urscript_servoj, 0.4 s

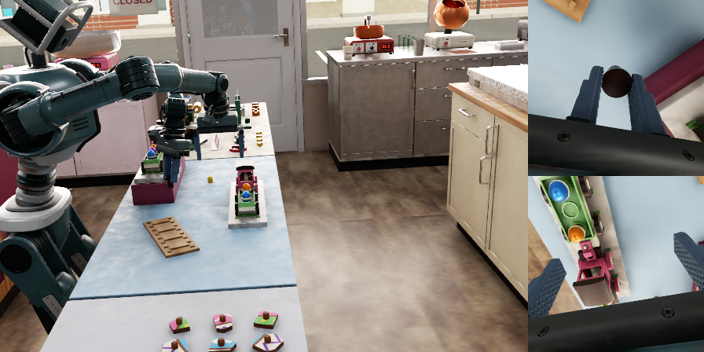R joints 110 14 -112 82 -65 71 150, 498 -15 1033, 0 11 -99, -100 0 0, 110. L joints 90 34 -101 117 -85 74 -58, 337 69 945, -16 -13 -98, -66 75 0, 26. Torso joints 431. Base. Camera 591 -1632 1508, 2 95 -32, 100 -3 -5
servoj([1.9158, 0.2471, -1.9627, 1.4279, -1.1299, 1.2369, 2.6194]) # right
rq_move(1) # right
servoj([1.5635, 0.5990, -1.7602, 2.0489, -1.4845, 1.2901, -1.0051]) # left
rq_move(194) # left
set_torso([0.431])
set_base([0.000, 0.000, 0.0000])

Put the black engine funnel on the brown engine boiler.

servoj([2.0758, 0.4923, -2.0349, 1.7564, -1.1451, 1.2712, 2.6672]) # right
servoj([1.6386, 0.6506, -1.7278, 1.8047, -1.3668, 1.3368, -1.0315]) # left
rq_move(201) # left
set_torso([0.430])
set_base([0.000, 0.000, 0.0001])
